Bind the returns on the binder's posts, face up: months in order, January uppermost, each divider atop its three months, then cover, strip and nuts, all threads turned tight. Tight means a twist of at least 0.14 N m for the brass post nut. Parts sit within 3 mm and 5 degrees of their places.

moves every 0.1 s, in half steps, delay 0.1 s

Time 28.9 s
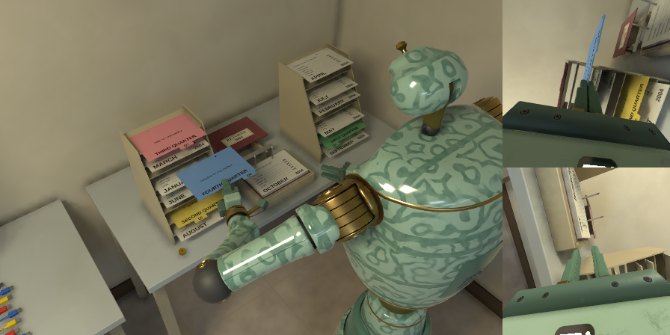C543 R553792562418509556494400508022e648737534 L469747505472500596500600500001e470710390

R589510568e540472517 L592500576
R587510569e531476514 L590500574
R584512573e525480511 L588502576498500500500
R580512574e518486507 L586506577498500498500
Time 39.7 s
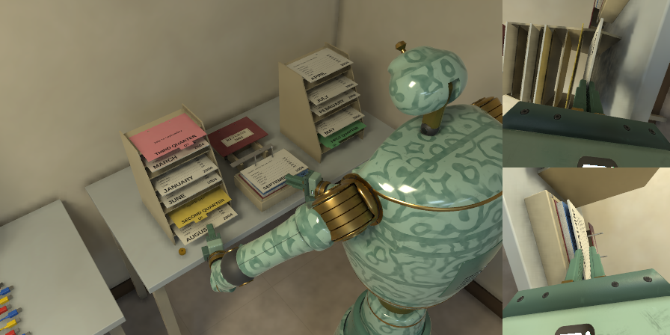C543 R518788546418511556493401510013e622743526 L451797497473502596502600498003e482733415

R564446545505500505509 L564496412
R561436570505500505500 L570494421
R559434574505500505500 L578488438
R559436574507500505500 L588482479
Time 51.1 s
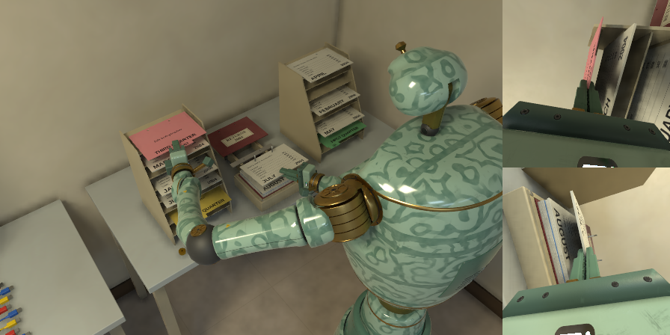C543 R512784552418512556493401510003e618739529 L428728529473500596500600500001e466706411

hold
R502502500
hold
R501500496 L502498498
R509498486 L510498488
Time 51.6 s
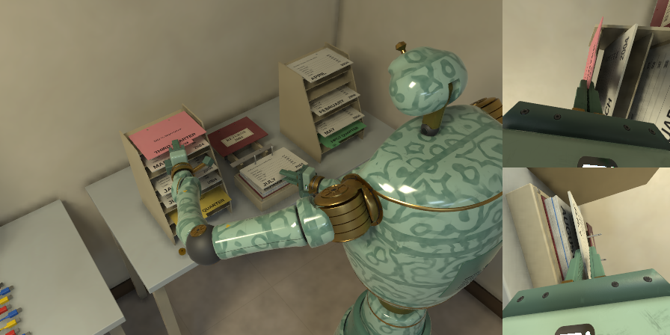C543 R512787552418512556493401510013e617740528 L428728529473500596500600500001e465705411

R521498473 L521498471
R544496465e540506504 L536496446
R565492467502502502509e557504509 L550496425
R578488503505500503500 L561496415
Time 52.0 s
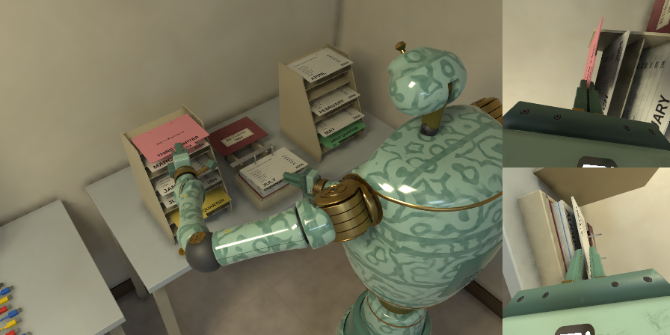C543 R517787548418512556492401510013e621741528 L432728523473500596500600500001e466705404

R584484545507500505500 L567498416
R585482569507500507500 L576496430500500500500
R586484573505500507500 L585498453
R586484573505500505500 L589500499
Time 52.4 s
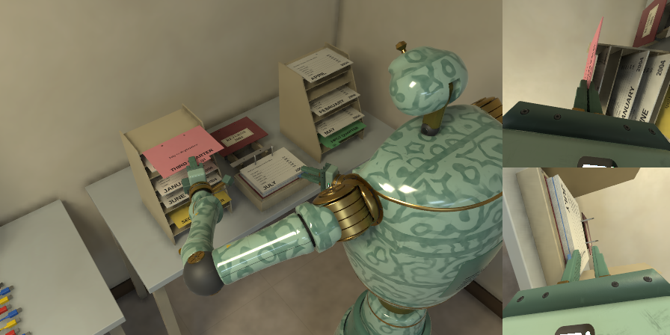C543 R531784552418508556494400506022e637738534 L444727508473500596500600500001e468699387

R584484573505500503500 L590500542e494522540
R582488576505500503500 L588500566
R582490578505500503500 L588500573
R582490576505500503500 L587502569
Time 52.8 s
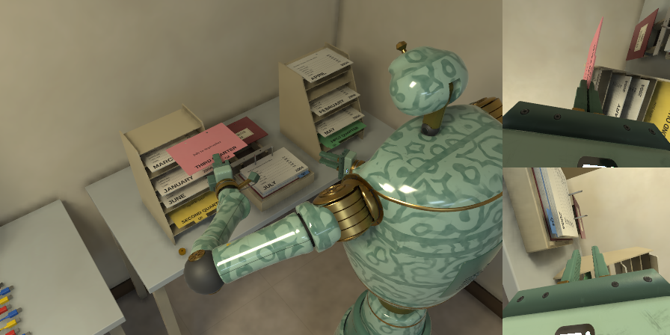C543 R551780569417503556498400503022e650731540 L464727512473500596500600500001e467703392

R580488576e540464517 L587498569
R578490576e534464516 L585498569
R576492577e529470511 L585502569
R566494569e522478506 L584510567498500500500
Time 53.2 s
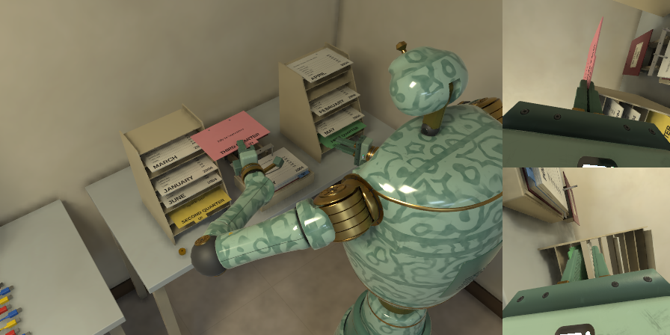C543 R568778585417501556499400501022e659723543 L482727527473499596500600501001e468712410

R555496554e513486506 L584522563498500498500
R538496537 L576546556497500496500
R523498524 L567566550495502497500
R510498510 L554582538493502495500
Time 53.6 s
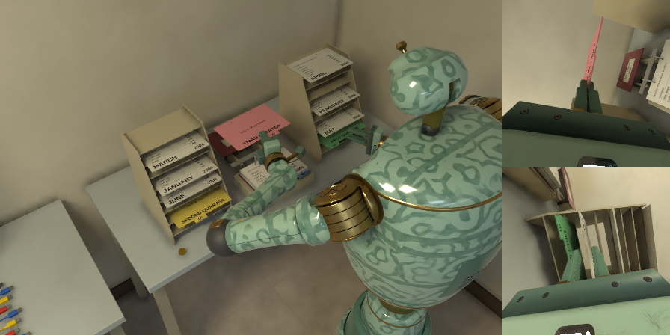C543 R579777597417501556500400501022e663720544 L499733541472501596501600499001e475721428

L542594528493500495500e546540538
L537600521493500495500
L532598520493500495500
L528588517493500495500
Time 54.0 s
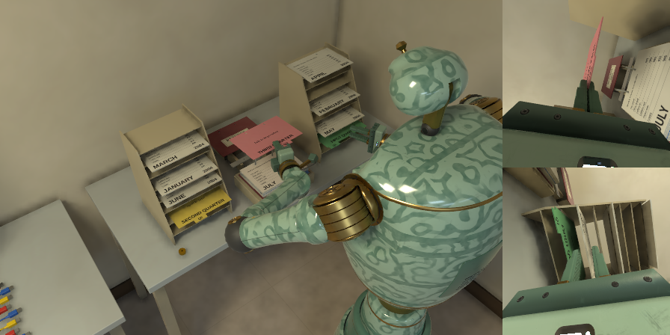C543 R581777599417501556500400500022e663719545 L508751548473506596504600495001e485730437

L523572512495500497500
L516550507497500496500
L509530504
L502512502
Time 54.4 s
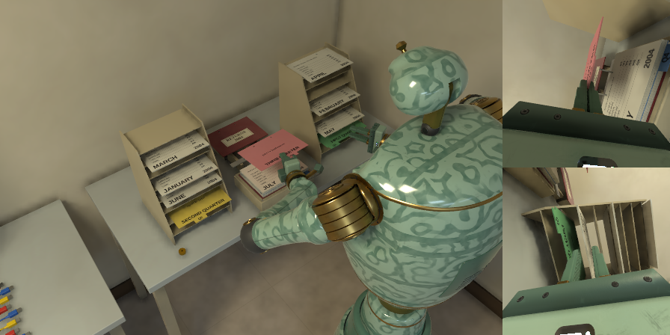C543 R581777599417501556500400501022e663719545 L513767552473510596507599491001e494736441

L502504500
L500500498498500500500
hold
hold
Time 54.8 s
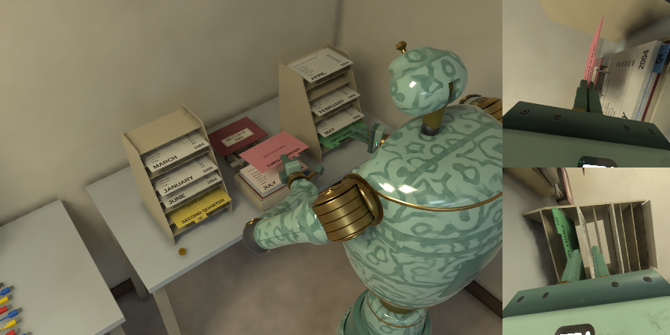C543 R581777599417501556500400500022e663719544 L514769552473511596507599491001e494737441

hold
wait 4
L498510500
L498520500500502500500
L498530500e507504505
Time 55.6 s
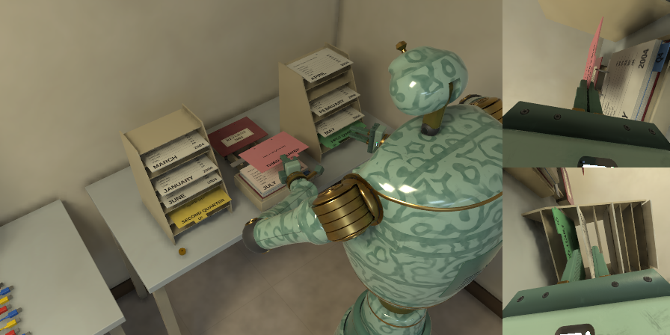C543 R581777599417501556500400500022e663719544 L513769552473511596507599490001e495737441

L498536498e511506506
L498536498e515508505
L502532498e515510505
L502522500
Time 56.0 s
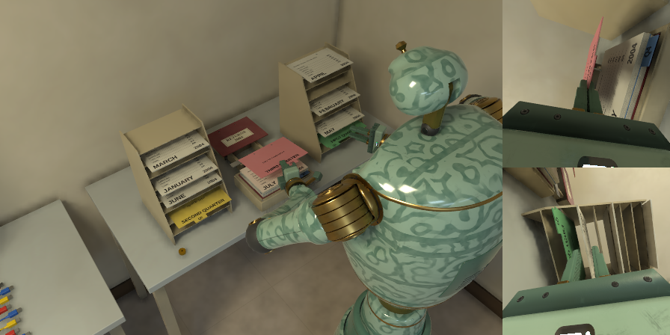C543 R581777599417501556500400500022e663719545 L513775552474511596507599490001e497738442

L500514500
L500506500
hold
hold
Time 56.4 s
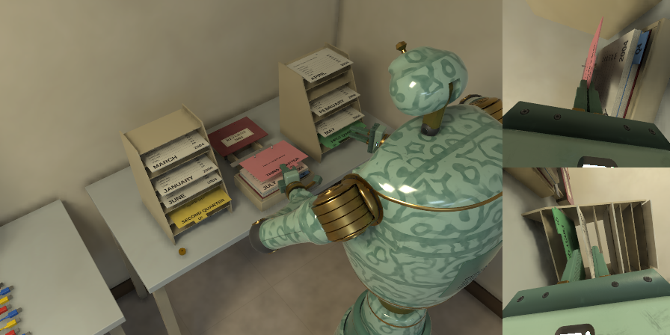C543 R581777599417501556500400500022e663719545 L513780552474511596507599490001e499739443

hold
L500514498
L500528498
L500532500
L500526500500500500511
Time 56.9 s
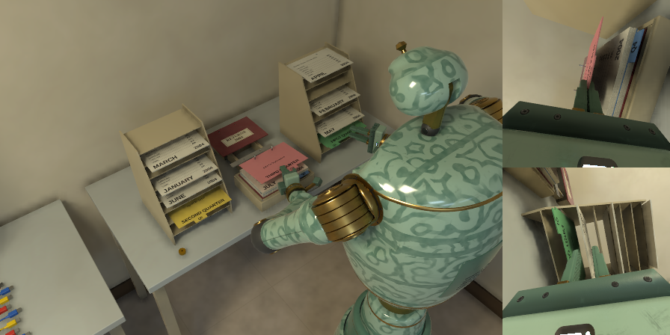C543 R581777599417501556500400500022e663719545 L513783552474512596507599490001e500740443

L500514498
L500506498
hold
hold
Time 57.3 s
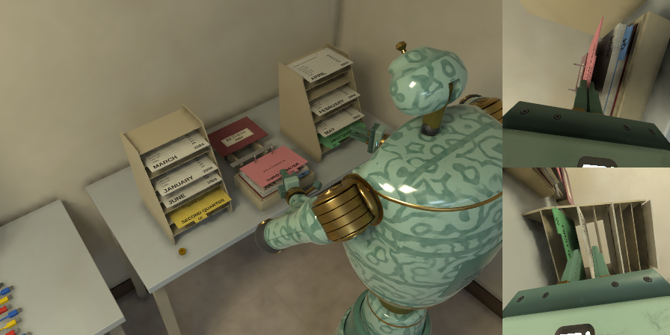C543 R581777599417501556500400500022e663719545 L513787552474512596507599490001e502741444

hold
L502498498
L509498486
L517498470
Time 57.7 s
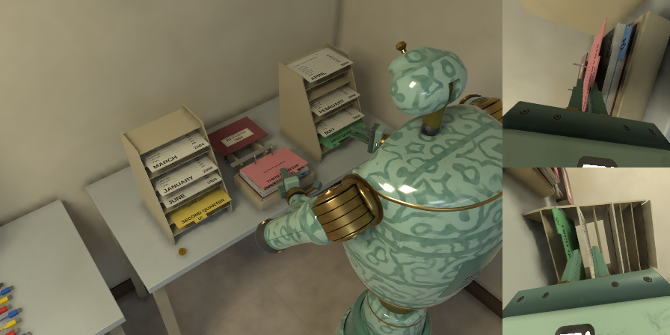C543 R581777599417501556500400500022e663719545 L513787552474512596507599490012e502741444

L518494448502500502500
L507488431502500502510e472504449
L466480431505500503500e452488444
L426472443507500505500e438474445
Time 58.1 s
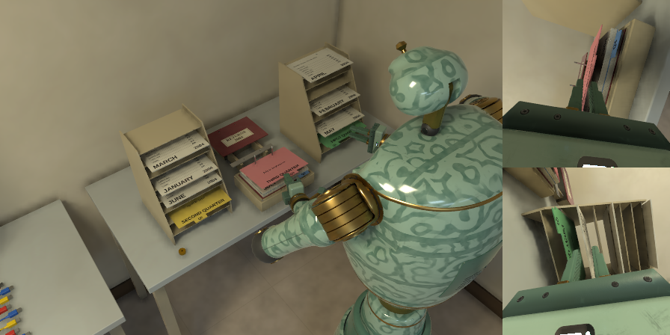C543 R581777599417501556500400500022e663719545 L516786542474511596506599490023e499743436

L404466449509500504500e434466446
L401466452507498505500e439462447
L401468450507498505500
L399470453507500505500
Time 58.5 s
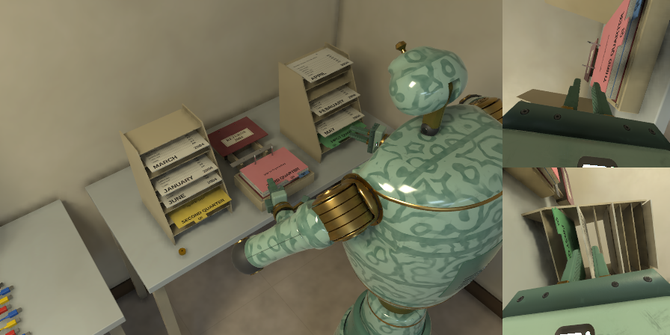C543 R581777599417501556500400500022e663719545 L499779531473506596504600495022e486736424

L399474453507500503500
L399474453505500503500
L397476453505500503500e464454462
L397478455
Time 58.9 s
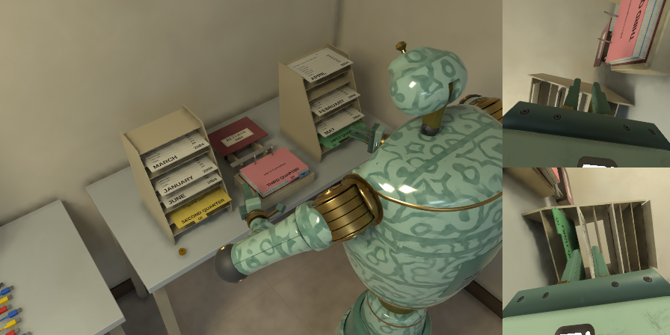C543 R581777599417501556500400500022e663719545 L478774520473502596501600498022e477728413

L398482457
L402486458502500502500
L413488462
L429490469
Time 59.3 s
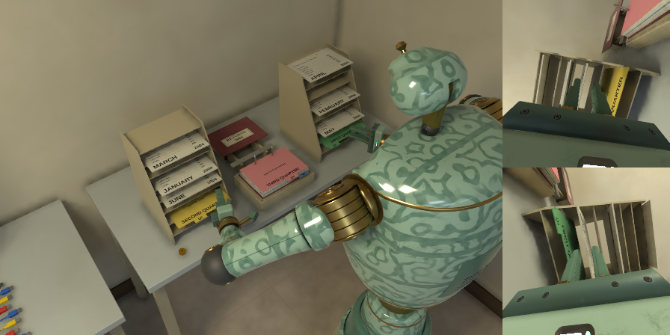C543 R581777599417501556500400500022e663719545 L459770512473500596500600500022e472719407

L449492479
L469496486
L486498492
hold
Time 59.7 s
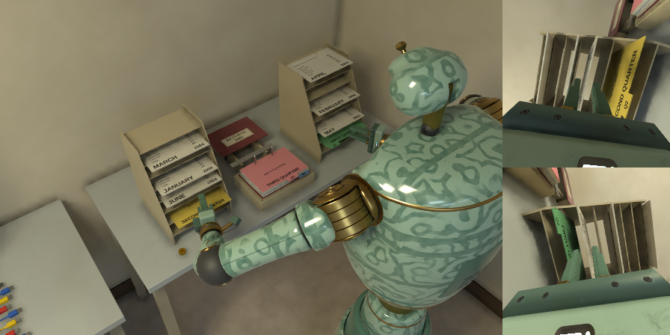C543 R581777599417501556500400500022e663719545 L445769506473500596500600500022e470716404

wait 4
L502500500
hold
hold
hold
L492500514
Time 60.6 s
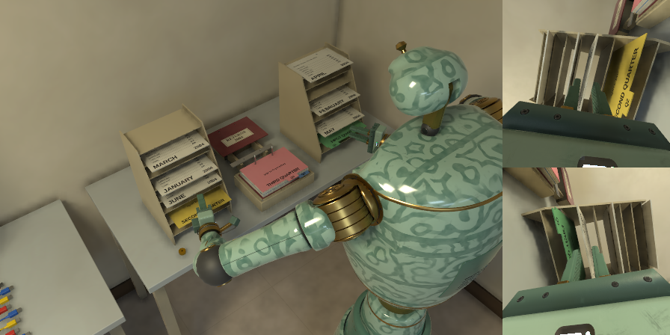C543 R581777599417501556500400500022e663719545 L445769505473500596500600500022e470716404

L483500528
L473500540e500502543
L470500543
L472498536
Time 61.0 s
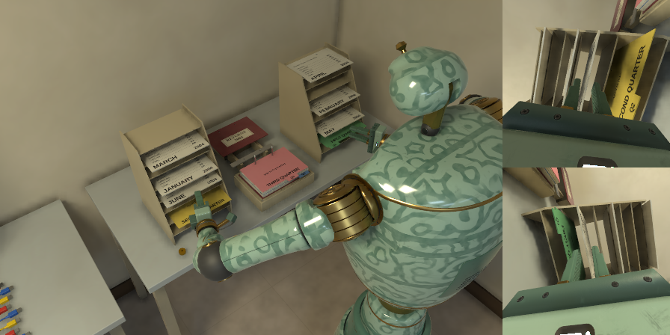C543 R581777599417501556500400500022e663719545 L442769510473499596500600500022e470717410

L482498524
L492498510
hold
hold
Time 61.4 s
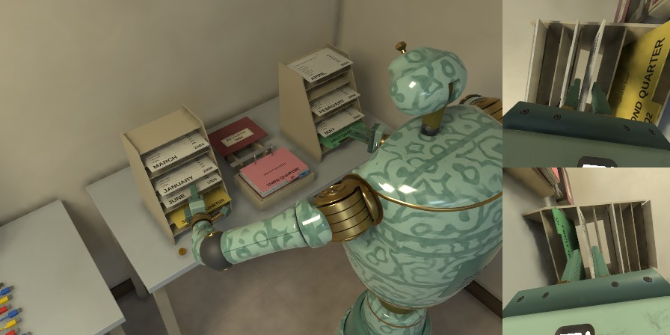C543 R581777599417501556500400500022e663719545 L437769516473500596500600500022e471718416

L500500498500500500478
hold
hold
L500498500
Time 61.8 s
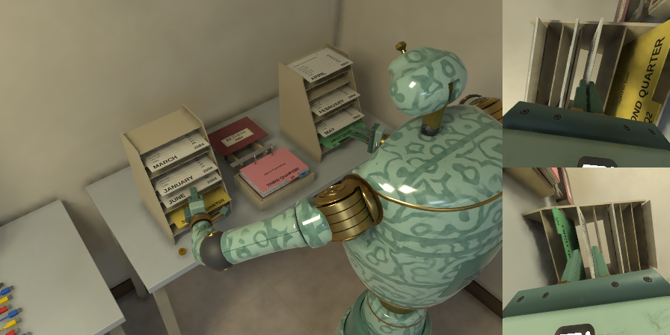C543 R581777599417501556500400500022e663719545 L437769516473500596500600500003e471718416

L502496498
L508492488
L519488472
L538490446
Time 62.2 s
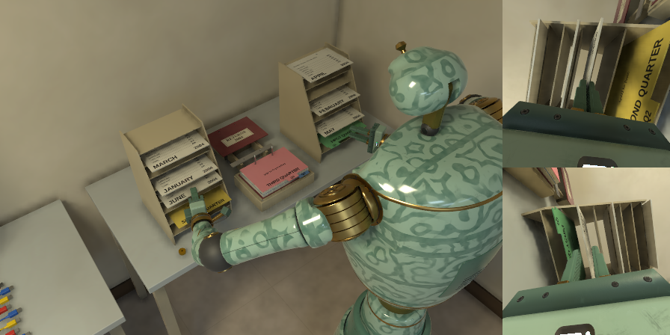C543 R581777599417501556500400500022e663719545 L438768515473500596500600500003e471717414

L556494422500500500500
L565496408
L569496407e502478426
L576498422e505482442
